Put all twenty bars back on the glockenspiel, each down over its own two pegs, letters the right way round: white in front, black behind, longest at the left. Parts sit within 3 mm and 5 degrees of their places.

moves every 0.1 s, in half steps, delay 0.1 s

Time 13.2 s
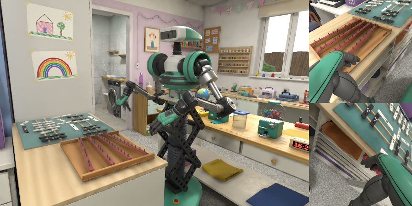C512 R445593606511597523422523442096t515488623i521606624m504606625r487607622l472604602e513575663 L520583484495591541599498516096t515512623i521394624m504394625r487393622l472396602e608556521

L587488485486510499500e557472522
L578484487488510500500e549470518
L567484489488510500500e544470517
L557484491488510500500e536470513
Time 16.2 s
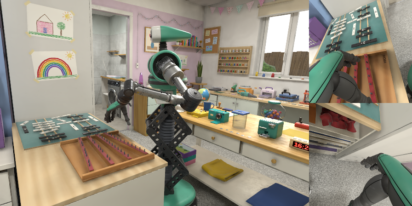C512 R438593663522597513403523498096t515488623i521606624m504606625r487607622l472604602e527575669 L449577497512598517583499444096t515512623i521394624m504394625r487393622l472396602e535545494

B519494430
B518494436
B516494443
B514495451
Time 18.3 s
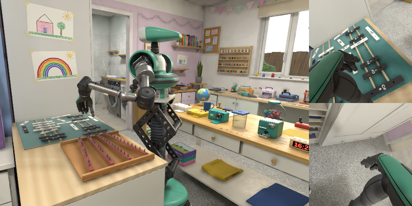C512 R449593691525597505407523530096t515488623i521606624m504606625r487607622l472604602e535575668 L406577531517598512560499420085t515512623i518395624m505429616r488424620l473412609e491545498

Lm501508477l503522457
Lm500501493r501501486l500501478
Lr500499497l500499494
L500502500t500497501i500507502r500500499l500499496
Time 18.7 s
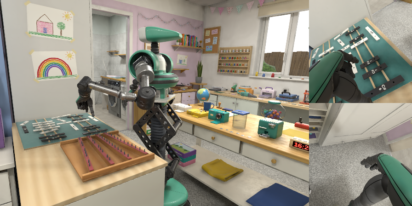C512 R449593691525597505407523530096t515488623i521606624m504606625r487607622l472604602e535575668 L406576531517598512560499420072t515512623i515395624m506456575r490460567l478461563e491545498

L503510496t500492501i500513501r500500499
L508526491500498500500t500489501i500515498
L513548486t500488500i500511494
L514568482500498502500t500490497i500510486
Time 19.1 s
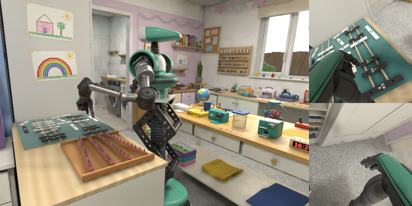C512 R449593691525597505407523530096t515488623i521606624m504606625r487607622l472604602e535575668 L407581530517598512561500421054t515502624i515411624m506456575r490460566l478461560e493546500

L513578484500496502500t500490491i501511485
L511574486t500488483i501510489
L506554491t500491486i501510496
L502532498t501490491i501506499
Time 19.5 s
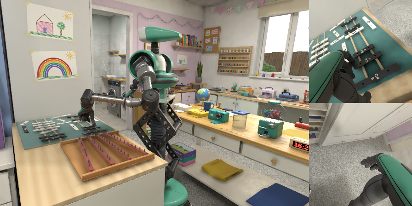C512 R449593691525597505407523530096t515488623i521606624m504606625r487607622l472604602e535575668 L410596527517598513562500422031t516487612i516425608m506456575r490460566l478461560e497549503

L500514500500500500500t501490497i500504500
L500504500t500495499i501505499m500500498r500500499l501500499
Lt500500499i500501500m500500499r500500499
Lt500499500r500499500
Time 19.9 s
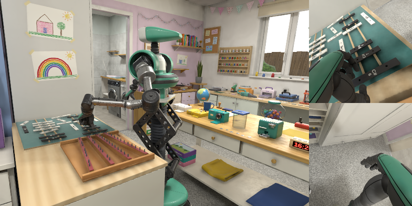C512 R449593691525597505407523530096t515488623i521606624m504606625r487607622l472604602e535575668 L410599527517598513562500422018t516478606i517432607m506456574r490460566l479461559e497550503

Lr500500501
Lt500499500i500502500
L502502502t500493498i501508497m500500498r500500498l500500499
L506508511t500498500i500502500m500500501r500500499l500500501
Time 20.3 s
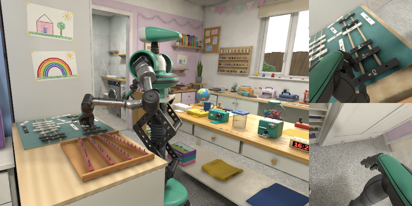C512 R449593691525597505407523530096t515488623i521606624m504606625r487607622l472604602e535575668 L410599527516598513562500422017t516476606i517432607m506456574r490460566l479461559e497550503

L510516520500498500500t501500501i500497501r500500501l500500501
L515524527r500500501
L518530532t500501500
L512530523500498500500
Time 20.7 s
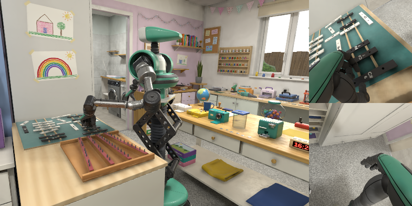C512 R449593691525597505407523530096t515488623i521606624m504606625r487607622l472604602e535575668 L413604531516598513563500422016t517475607i517431608m506456574r490460566l479461560e500551506

L506526509
L502514502
hold
hold
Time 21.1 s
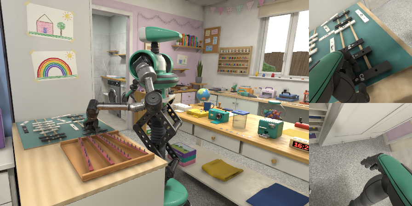C512 R449593691525597505407523530096t515488623i521606624m504606625r487607622l472604602e535575668 L414608534516598513563500423016t517475606i517431608m506456575r490460566l479461560e501552507

Lt501497500i500503500
Lt501495500i500505500
Li500505500
Li500505500
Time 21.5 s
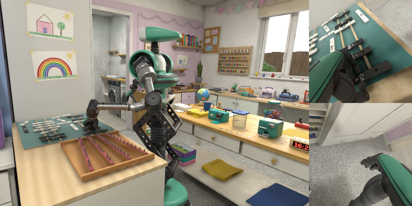C512 R449593691525597505407523530096t515488623i521606624m504606625r487607622l472604602e535575668 L414608534516598513563500423010t518471606i517435608m506456574r490460566l479461560e501552507

Li501505500
Lt500499500i501505500
Lt500498500i501505500
Lt500499499i500502498m500500499l500500499
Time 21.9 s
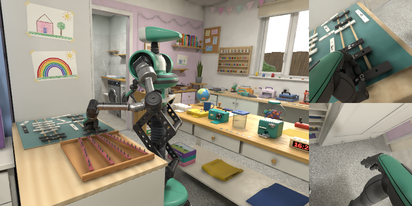C512 R449593691525597505407523530096t515488623i521606624m504606625r487607622l472604602e535575668 L414608534516598513563500423008t518470607i518439609m506456574r490460566l479461560e501552507

Lt500495497i500505496m500500497r500500497l500500497
Lt500491496i501508495
Lm500500497r500500497l501500497
Lt501491495i502511495m500500497r500500497l501499498
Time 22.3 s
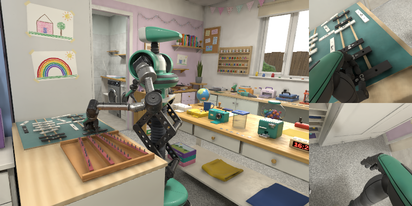C512 R449593691525597505407523530096t515488623i521606624m504606625r487607622l472604602e535575668 L414608534516598513563500423007t518470607i518438608m506456571r490460563l479461557e501552507

Lm500500497r500500497l501499498
Lm500500497r500500497l500500498
hold
L500498500m500500497r500499497l500500498
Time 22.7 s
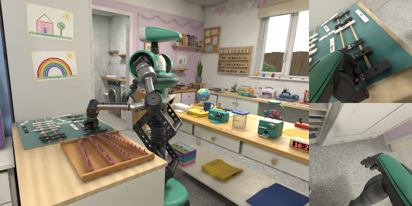C512 R449593691525597505407523530096t515488623i521606624m504606625r487607622l472604602e535575668 L414608534516598513563500423007t519470607i518438608m506456567r490460560l479460554e501552507

L500486500
L500470498500498500500m500500497l500499498
L504448491500492500500r499499498
L508436479500482500500m500499498
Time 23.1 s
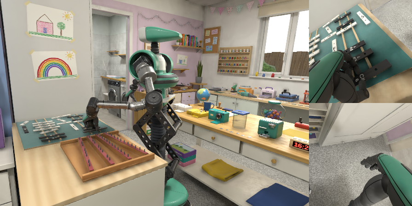C512 R449593691525597505407523530096t515488623i521606624m504606625r487607622l472604602e535575668 L414602533516598513565500424007t519470607i518438608m506456564r490459557l478459552e502551506

L513444468502472500500
L516460460502466498500t499491496r500498499l500499499e541488510
L515476456500464498500
L515486456500464500500
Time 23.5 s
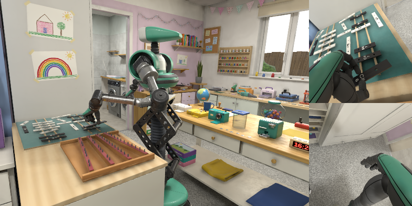C512 R449593691525597505407523530096t515488623i521606624m504606625r487607622l472604602e535575668 L417592525513598517581500442008t518470607i518438608m506455563r490457556l478458551e511548508

L513492456500462500500
L513494458500462500500
L515498456500464500500
L515500456500464500500
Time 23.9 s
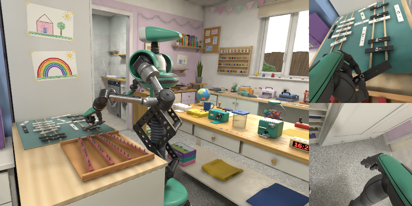C512 R449593691525597505407523530096t515488623i521606624m504606625r487607622l472604602e535575668 L420591515507598520594500467008t518470607i518438608m506455563r490457556l478458551e519549514

L515500456500462500500
L515500458500462498500
L515500458500464498500
L515500456500464500500
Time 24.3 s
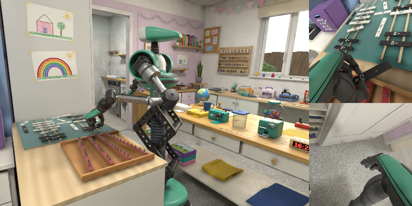C512 R449593691525597505407523530096t515488623i521606624m504606625r487607622l472604602e535575668 L423591506502598522600499494008t518470607i518438608m506455563r490457556l478458551e524549519

L515500456500462500500
L515500458500462500500
L515500458500464500500
L515498456500464500500
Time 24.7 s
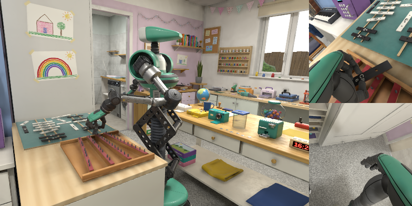C512 R449593691525597505407523530096t515488623i521606624m504606625r487607622l472604602e535575668 L426591496496597522598499522008t518470607i518438608m506455563r490457556l478458551e527550524

L515498456500462500500
L515500458498462500500
L515500458498462500500
L515498458500462500500
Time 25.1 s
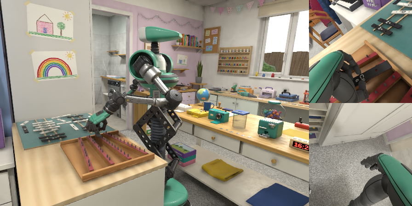C512 R449593691525597505407523530096t515488623i521606624m504606625r487607622l472604602e535575668 L429591487490598520588500548008t518470607i518438608m506455563r490457556l478458551e529552529

L515498458500462500500
L515500458500464500500t500490494i502510495
L515500456500464500500
L515500456500462500500
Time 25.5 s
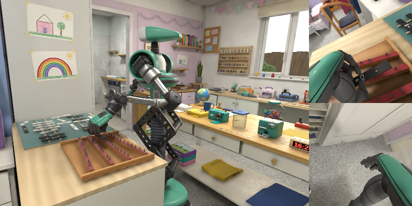C512 R449593691525597505407523530096t515488623i521606624m504606625r487607622l472604602e535575668 L432591478484597517571499570008t518470607i518438608m506455563r490457556l478458551e527555532

L515500458500462500500
L515500458498462500500
L515498458498462500500
L515498458500462500500
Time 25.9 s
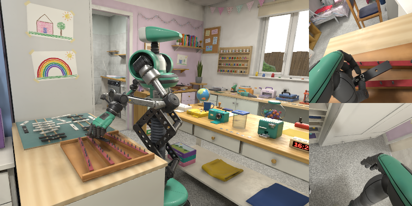C512 R449593691525597505407523530096t515488623i521606624m504606625r487607622l472604602e535575668 L435591468480597511548500588008t518469607i518438609m506455563r490457556l478458551e524559534

L515500458500464500500
L513500456500464500500
L515498456500462498500
L515498458500462498500
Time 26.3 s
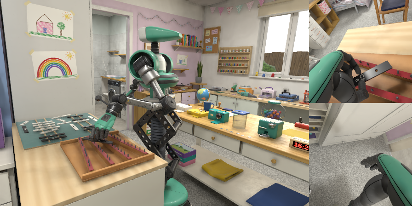C512 R449593691525597505407523530096t515488623i521606624m504606625r487607622l472604602e535575668 L438591459478597506522499597007t518469607i518438609m506455563r490457556l478458551e519562533

L514500460500462500500
L513498458498462500500
L513498458498462500500
L515498458500462500500
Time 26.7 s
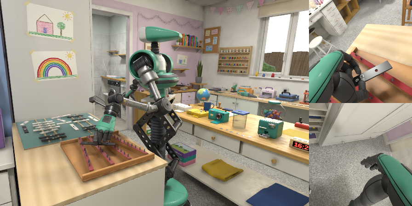C512 R449593691525597505407523530096t515488623i521606624m504606625r487607622l472604602e535575668 L441591450477597499494499600007t518469607i518438609m506455563r490457556l478458551e512565531

L515500458500462500500
L513500458500464500500e468502475
L513502458500464500500
L515502458500462498500
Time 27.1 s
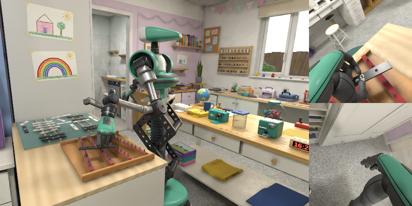C512 R449593691525597505407523530096t515488623i521606624m504606625r487607622l472604602e535575668 L444592440478597493467499594007t518469607i518438609m506455563r490457556l478458551e504566526

L514502460500462500500
L512504462500464500500
L511508467500470500500
L507510477498480498500
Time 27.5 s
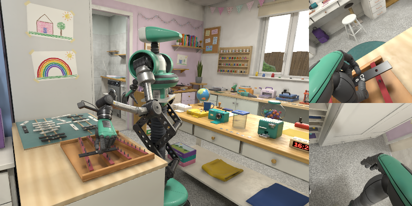C512 R449593691525597505407523530096t515488623i521606624m504606625r487607622l472604602e535575668 L447593432480597488444499583007t518469607i518438609m506455563r490457556l478458551e496566522

L504506489498490498500
hold
hold
L500502500
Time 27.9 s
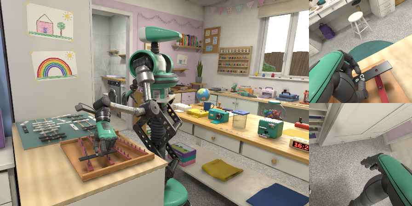C512 R449593691525597505407523530096t515488623i521606624m504606625r487607622l472604602e535575668 L448594430482597487440500580007t518469607i518438609m506455563r490457556l478458551e495566521

L504512501500502500500
L506522501
L505522503500502502500
L502514502
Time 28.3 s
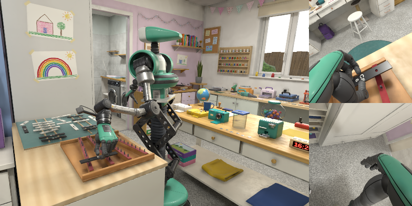C512 R449593691525597505407523530096t515488623i521606624m504606625r487607622l472604602e535575668 L449598431481597487441500581007t518469607i518438609m506455563r490457556l478458551e496566523

L500508500
L500510500
L500512500
L500514500
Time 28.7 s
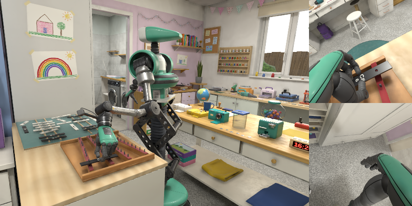C512 R449593691525597505407523530096t515488623i521606624m504606625r487607622l472604602e535575668 L449600431481597487442499581007t518469607i518438609m506455563r490457556l478458551e496567523

L500510500
L500508500t500493496i501508496
Lt500498499i500503499
Lt500501500i500499500
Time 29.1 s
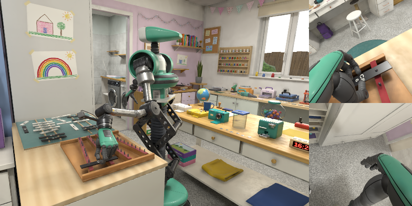C512 R449593691525597505407523530096t515488623i521606624m504606625r487607622l472604602e535575668 L449602431481597487442499581008t518469607i518438609m506455563r490457556l478458551e496567524

Lt500502500
Lt500503501i500497500
Lt500505500i500494499m500501504r500502504l500501503
Lt500503499m500501507
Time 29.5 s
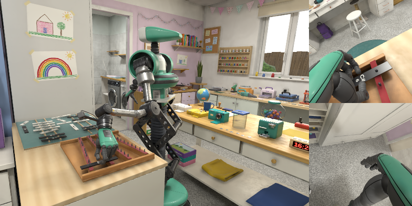C512 R449593691525597505407523530096t515488623i521606624m504606625r487607622l472604602e535575668 L449602431481597487442499581012t517473607i518435608m506456564r490457557l478458551e496567524

Lt500501499m500501507r500502507l501502506
Li499500500m500500506l501501503
Lm500500504r500500504l500500503
Lm500500503r500500502l500500502
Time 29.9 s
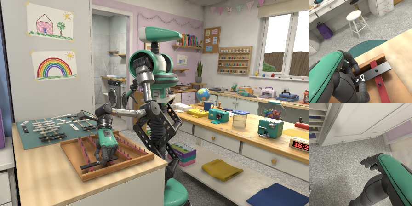C512 R449593691525597505407523530096t515488623i521606624m504606625r487607622l472604602e535575668 L449602431481597487442500581014t517474606i517432608m506457573r490459563l478460557e496567524

Lr500500502
hold
L500498500t500501500i500499500r500500501l501500501
L500488500e505496493
L497474505500502500500
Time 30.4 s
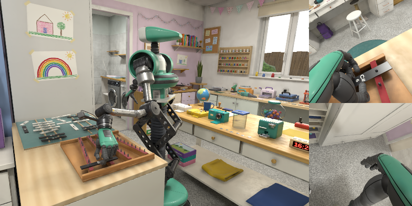C512 R449593691525597505407523530096t515488623i521606624m504606625r487607622l472604602e535575668 L449601431481597487441500581015t518475606i517432608m506457574r490459566l479460559e496567523

L487458524500508498500l500501501
L474452546500516498500
L462464570500526500500
L452480586500532500500
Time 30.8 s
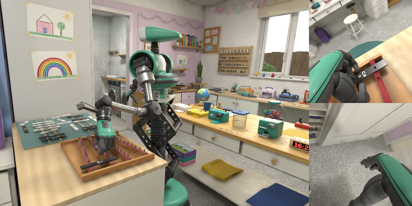C512 R449593691525597505407523530096t515488623i521606624m504606625r487607622l472604602e535575668 L443592440480597489451500587016t518475606i517431608m506457574r490459566l479461560e499567526

L447492593500534498500e524508531
L445498593502534498500e523504527
L445502593502534500500e519504526
L446502595502534500500e517506526
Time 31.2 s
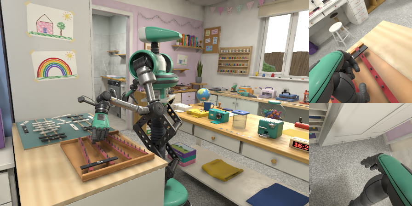C512 R449593691525597505407523530096t515488623i521606624m504606625r487607622l472604602e535575668 L431591460479598494474500597016t518475606i517431608m506457574r490459566l479461560e503569532

L446502595500534500500e517502518
L445500593500534500500e527486489
L443500593502536500500e533468458
L444502595502536498500e522468451
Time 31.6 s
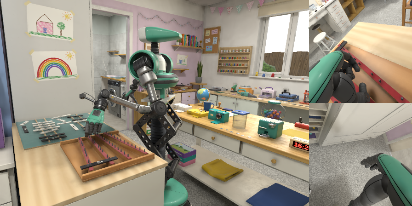C512 R449593691525597505407523530096t515488623i521606624m504606625r487607622l472604602e535575668 L421591478478598498496501600016t518475606i517431608m506457574r490459566l479461560e507568533

L446502595502534498500e502484470
L444500595502534500500e486498487
L444500595502534500500e479504492
L445500593500534500500e472506488
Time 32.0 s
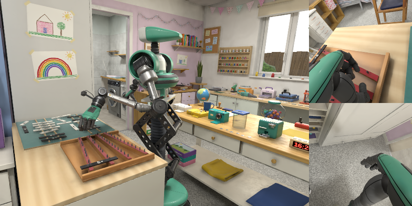C512 R449593691525597505407523530096t515488623i521606624m504606625r487607622l472604602e535575668 L408591501479598505524500597016t518475606i517431608m506457574r490459566l479461560e507565526

L445500593500534500500e465506489
L445500591502534500500e459508490
L445498591502536500500e455508491
L445500593500534500500e449508492
